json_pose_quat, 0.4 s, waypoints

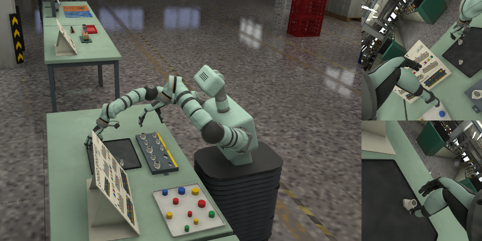R 753 -135 61, 0 0 -100, 95 32 0, 45, tips 13 10 105, 18 68 106, 3 69 106. L 523 122 302, 0 0 -100, -100 0 0, 81, tips 13 10 103, 18 -89 104, 3 -90 105. Base. Camera 909 1563 1056, -31 -84 -44, -95 32 4
{"right": {"position": [0.753, -0.135, 0.061], "rotation": [0.000, -0.581, -0.814, 0.002], "gripper": 0.045, "thumb": [0.013, 0.010, 0.105], "index": [0.018, 0.068, 0.106], "middle": [0.003, 0.069, 0.106]}, "left": {"position": [0.523, 0.122, 0.302], "rotation": [0.001, 0.707, -0.707, -0.001], "gripper": 0.081, "thumb": [0.013, 0.010, 0.103], "index": [0.018, -0.089, 0.104], "middle": [0.003, -0.090, 0.105]}, "base": [0.000, 0.000, 0.000]}

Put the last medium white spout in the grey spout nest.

{"right": {"position": [0.752, -0.136, 0.048], "rotation": [-0.004, -0.581, -0.814, -0.002], "gripper": 0.036, "thumb": [0.013, 0.015, 0.105], "index": [0.017, 0.063, 0.106], "middle": [0.003, 0.064, 0.106]}, "left": {"position": [0.522, 0.122, 0.302], "rotation": [0.000, 0.707, -0.707, -0.001]}}
